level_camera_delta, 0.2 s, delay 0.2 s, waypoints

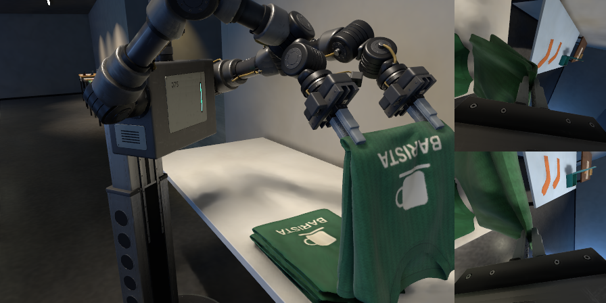R 227 165 611, 32 66 -68, 28 -76 -59, 8. L 418 164 698, 32 65 -69, 27 -76 -59, 8. Base. Camera 555, -1 28 96, 100 4 0

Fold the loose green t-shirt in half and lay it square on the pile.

R498518504499500500497 L498520504499500500496 B500500500
